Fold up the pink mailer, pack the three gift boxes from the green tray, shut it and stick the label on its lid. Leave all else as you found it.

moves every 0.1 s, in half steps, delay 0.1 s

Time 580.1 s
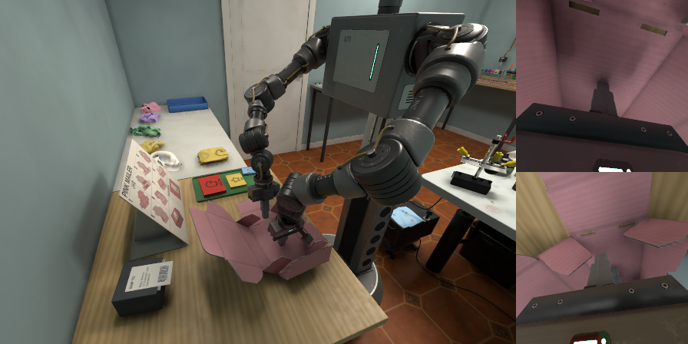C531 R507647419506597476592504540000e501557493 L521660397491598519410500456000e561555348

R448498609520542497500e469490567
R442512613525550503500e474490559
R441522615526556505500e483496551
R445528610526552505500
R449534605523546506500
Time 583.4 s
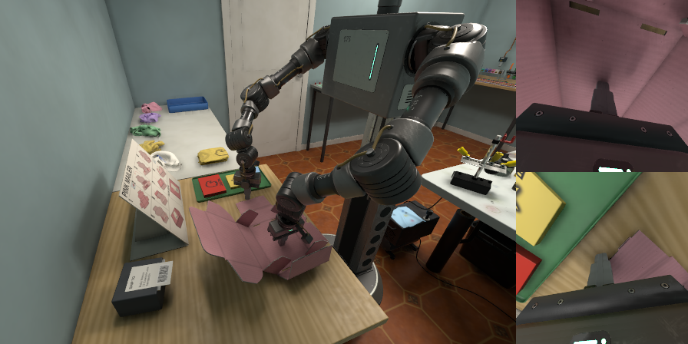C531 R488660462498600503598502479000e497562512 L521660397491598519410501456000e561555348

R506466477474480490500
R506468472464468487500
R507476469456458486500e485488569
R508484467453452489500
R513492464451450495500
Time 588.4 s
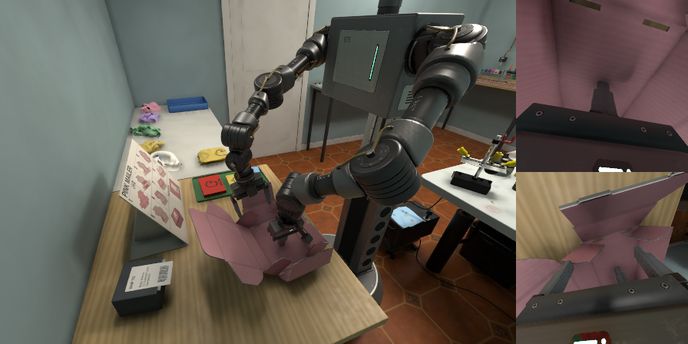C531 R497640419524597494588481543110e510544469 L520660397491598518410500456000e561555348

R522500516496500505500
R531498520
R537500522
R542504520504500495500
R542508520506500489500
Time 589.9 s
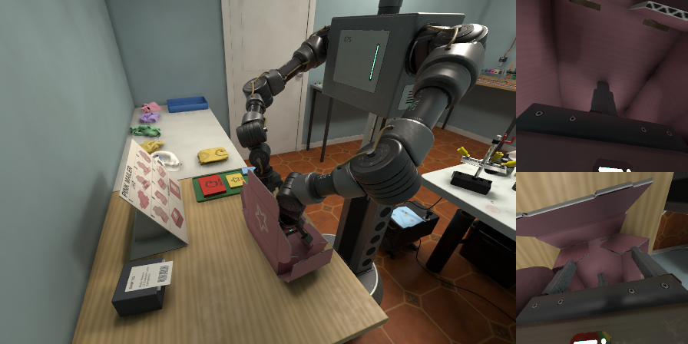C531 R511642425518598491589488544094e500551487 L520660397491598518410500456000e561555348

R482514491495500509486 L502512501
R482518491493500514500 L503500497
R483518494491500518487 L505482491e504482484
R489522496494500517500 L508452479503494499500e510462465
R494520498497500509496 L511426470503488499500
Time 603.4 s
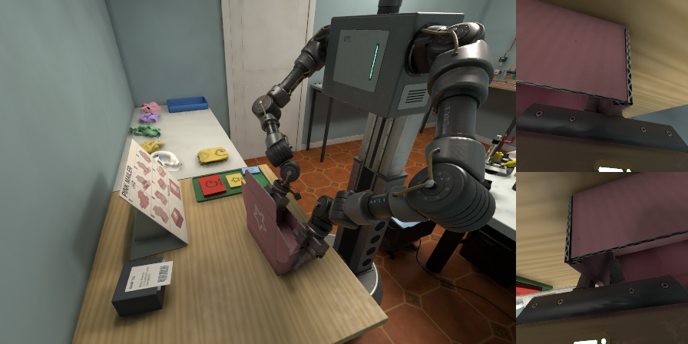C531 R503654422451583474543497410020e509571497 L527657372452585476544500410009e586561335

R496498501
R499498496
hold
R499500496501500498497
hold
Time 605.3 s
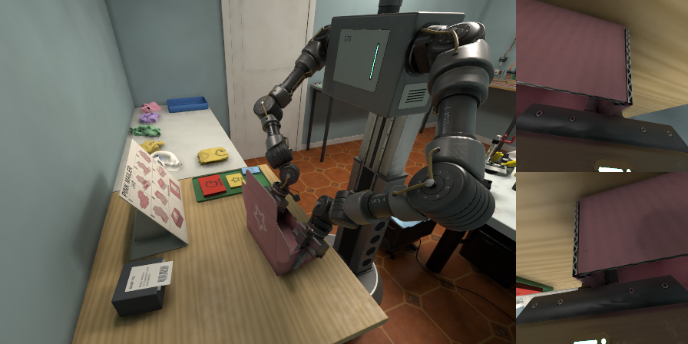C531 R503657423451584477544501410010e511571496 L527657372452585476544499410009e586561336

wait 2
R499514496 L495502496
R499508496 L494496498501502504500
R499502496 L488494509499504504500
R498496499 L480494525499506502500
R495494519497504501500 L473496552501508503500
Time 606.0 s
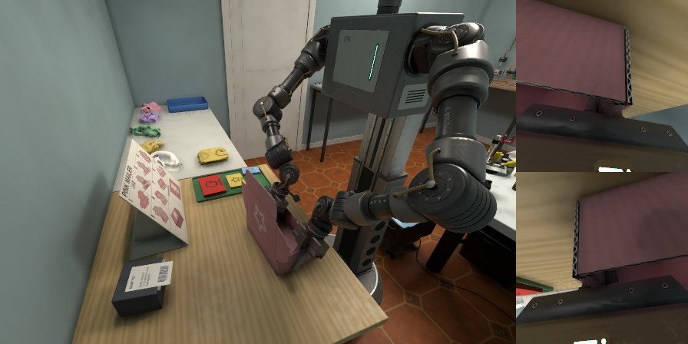C531 R503657423451584477543500410009e511572496 L527657372452585476543499410009e586561335

R492496540498506499500 L465496572501510503500e462518533
R490496562498508499500e479500552 L460496586501510503500e455522541
R485496575499510497500e475500561 L460496586502510501500e456522544
R488498568499508497500 L468498571504508501500
R492500552501506498500 L477500551504506501500
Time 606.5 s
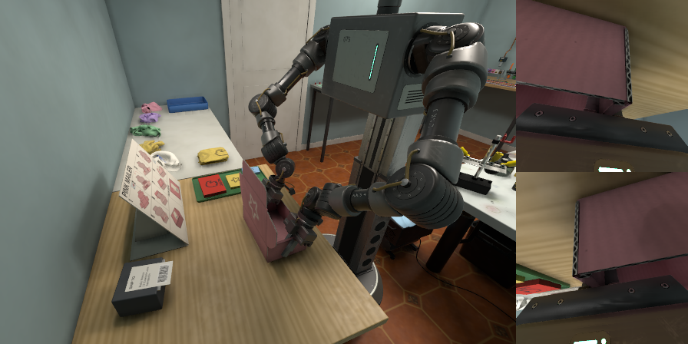C531 R498657437449584479538500407009e505571509 L520657385450584479538499407009e578565343

R498500529500504500500 L488500527
R500500511
hold
L500500500500500500500
hold
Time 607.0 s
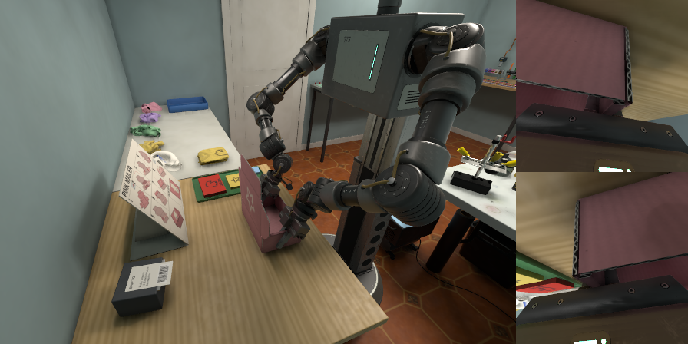C531 R497657445448584481535500406009e503571515 L517657392449584481535500406009e575567346

hold
B504500500
B517500500
B533500501
B543500502
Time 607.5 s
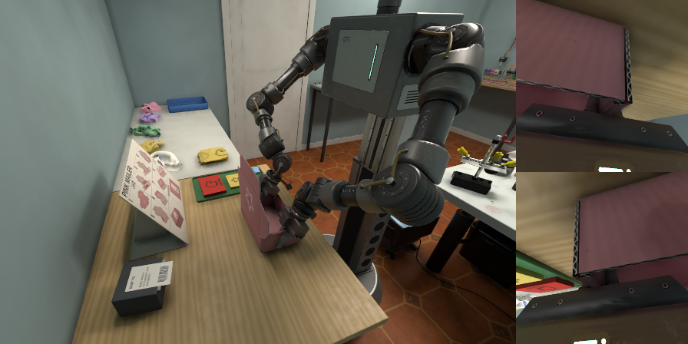C531 R495656445448583481535500406009e501571515 L515656392449584481535500406009e572567346

B544500503
R495502496501500498500 B536500503
B520500503
hold
hold
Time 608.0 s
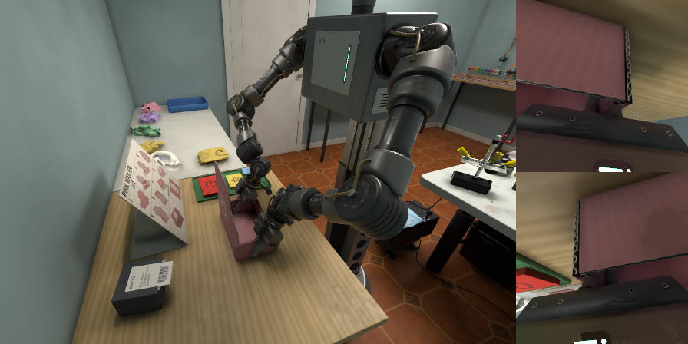C531 R475657436450585481535500406009e483572508 L495657384451585482535500406009e556567339

hold
R500500500
hold
hold
hold
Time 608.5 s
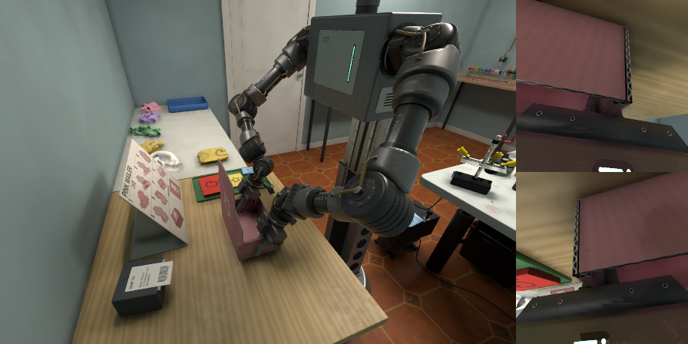C531 R477657437449584481535500406009e483572508 L497657384450584481535500406009e556567339

hold
hold
hold
R496504499 L496504499
L496504499
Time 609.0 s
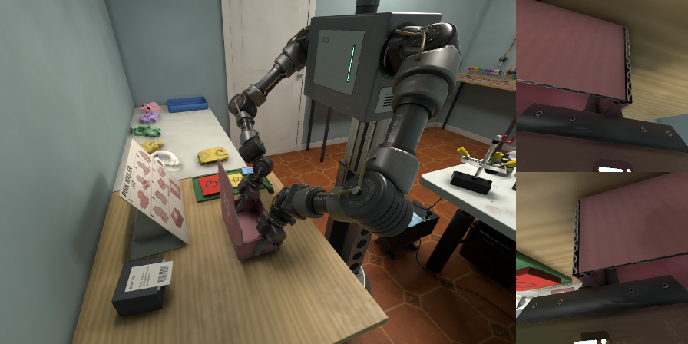C531 R477657437449584481535500406009e483572508 L497657385449584481535500406009e556567339

R500502500 L498502499
R500504500 L497502501499500502521
R498504499 L497498501
R498506499 L497492501500500500500
L501480503506500496500
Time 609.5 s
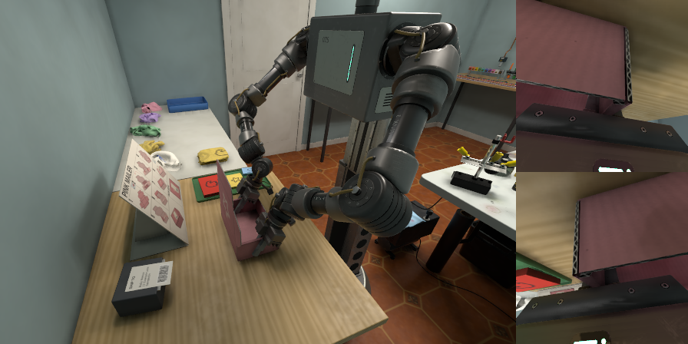C531 R477657437449584481535500406009e483571508 L496657385450584481535500406012e555567339

R497504501 L509470503512500490500
L521458508527502480500e520486475
L528448510537504469540
L526436499535512468540
L522430487529522474540
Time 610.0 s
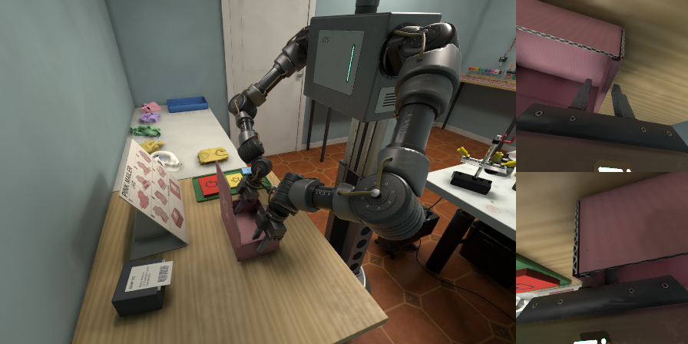C531 R476657437450585481535500406009e483572508 L500648387461592498534512407044e559564334

L513438475510538489500
L504458465490552505500
L497470461477560515500
L494472457472562518500e517464472
L496472458472562519500e522462470
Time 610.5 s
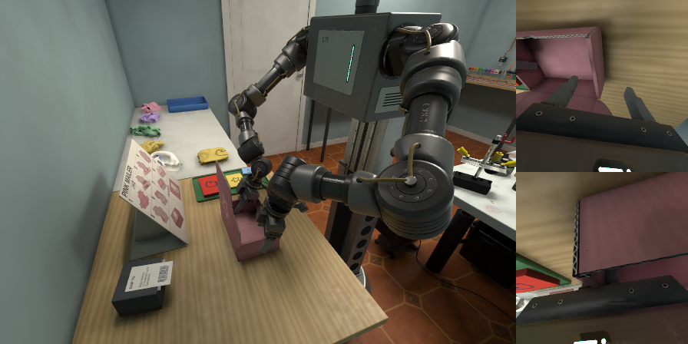C531 R476657437450584481535500406009e483572508 L503634380470594512499512401084e562553325

L496470458473560520500e532468471
L496470458473562520500
L494470457473562520500
L496472460472562519500
L495472462474562518500
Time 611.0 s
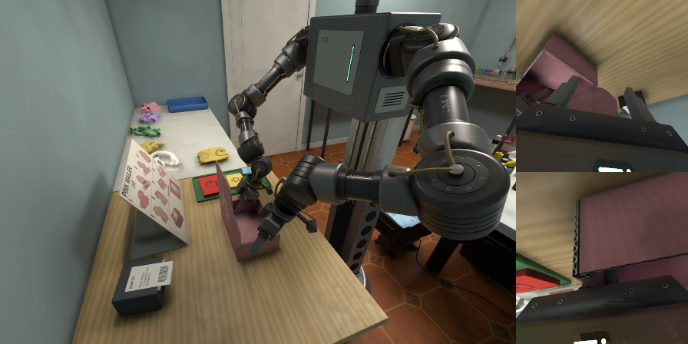C531 R476657437450584481535500406009e483571508 L502627369458591509447484417084e571545317

L495472462474562518500
L494470459473562520500
L485470465476556519500
L471470468479548516500
L444472477485534512500e477482500
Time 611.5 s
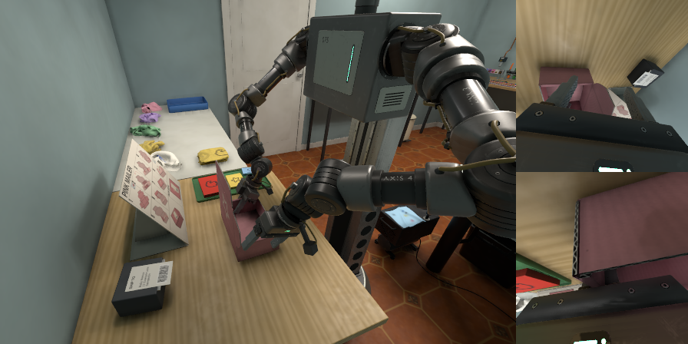C531 R476657437450584481535500406009e483571508 L500619359449585513418457462084e581538312

L414474485491520507500e443486509
L397480503495510502500
L394490521
L435500538500500500500
L488506545
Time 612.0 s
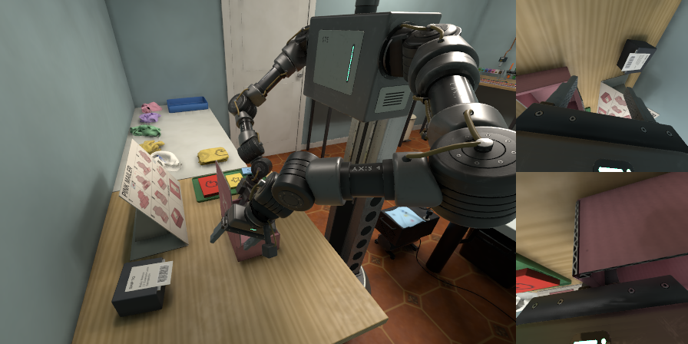C531 R476657437450584481535500406009e483571508 L479613357447583516415450482084e567536315

L531508548
L552504549
L550502561
L536502571
L514502578e470514517
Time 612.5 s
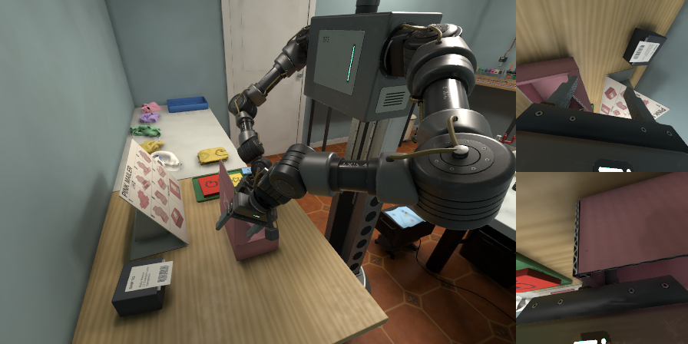C531 R476657437450584482535500406009e483571508 L484614369447583516415450482084e565539317

L497502578
L483500564
L481500546
L487500525
hold
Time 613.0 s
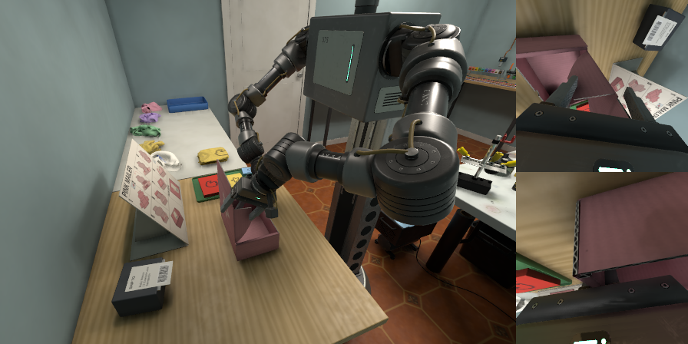C531 R476657437450584481535500406009e483571508 L483614386447583516416450481085e555542323

L509502482
L520502450
L519502426
L507500422
L497498444
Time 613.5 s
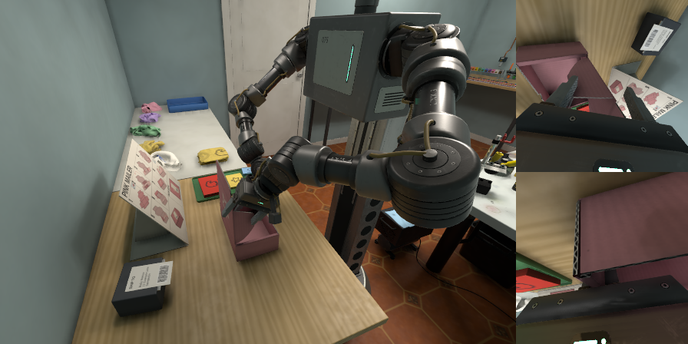C531 R476657437450584481535500406009e483572508 L486614378447583516415450481084e562541319

L496500475
hold
hold
hold
hold
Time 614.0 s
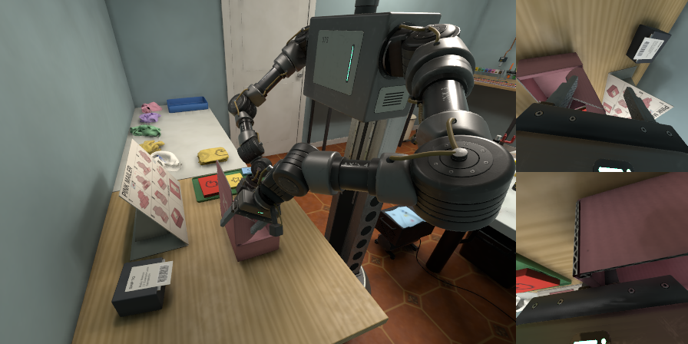C531 R476657437450584481535500406009e483571508 L486614371447583516416450481084e566540317

hold
L502500501
hold
L502500501
hold
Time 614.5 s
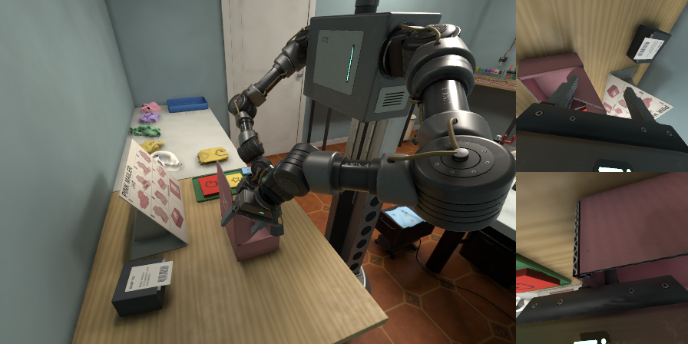C531 R476657437450584481535500406009e483571508 L486614371447583516416450481084e567540317

hold
L505500498
L510500495
L518500492
R498502499499500502521 L523500489
R498498499 L526500486
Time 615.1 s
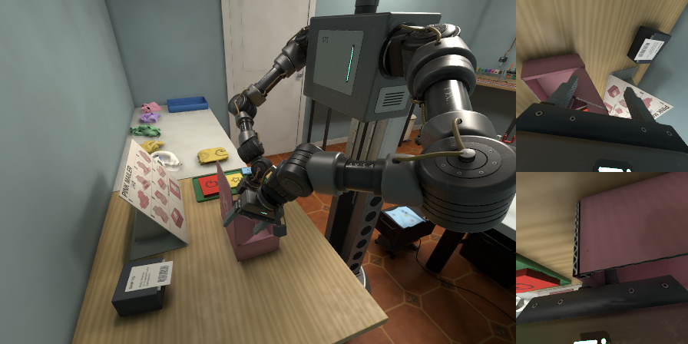C531 R476657437450584481535500406009e483571508 L488614370447583516416450481084e569539316

R500490500 L528500489e525492490
R506480502498500493500 L528502489e523488489
R513468505497500480500 L527502491501500498500e521490490
R522450510494496459500e494500545 L525502494501500496500
R529436515490492445540e482484549 L527504497504498495460
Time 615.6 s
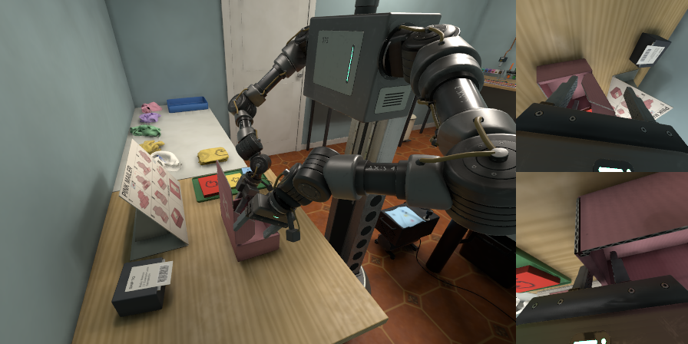C531 R478653437455587480535497407030e483572511 L495614367447583516415450481084e575537313

R523432525493480449540 L526508499505498493460
R514440531497466463540 L526510499505498493460
R504460536502448484540 L525510503505498491500
R496480539504434501537 L528512504506498489461
R496492541505428508500 L528512506509498488500
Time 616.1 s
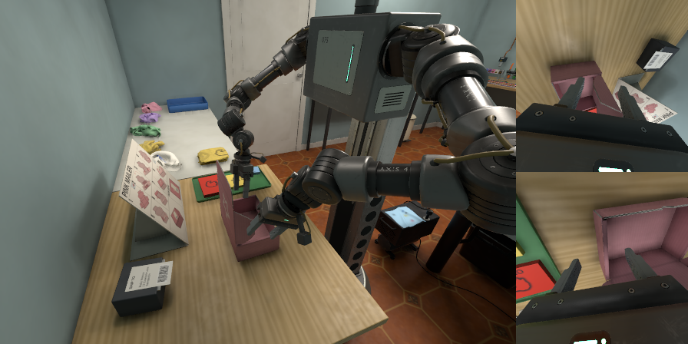C531 R482638444494596472553479418088e476565524 L502616367452586519413456478055e579537312

R494494540507428511500 L527514508509498486500
R494494540507430511500 L526514510509498486500
R494494540505430510500 L524514509509498486500
R492494540505428510500e482466519 L526514510507498486500
R491494541505428510500 L526514510507498486500
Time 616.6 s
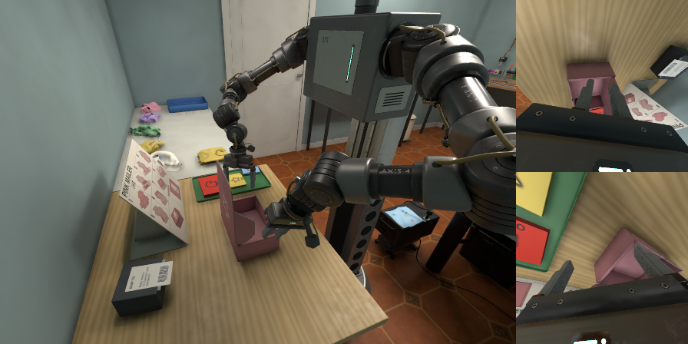C531 R481636454503597475593489466110e472558531 L509620369462589525409469473030e579537312

R489494543505432510500 L526514510509498486500
R483498545505436510500 L526514510509496486500
R466504547505446510500 L528514510509496488500
R447510551504458508500 L528514510509498488500
R424518555501474503500 L526514510509498486500
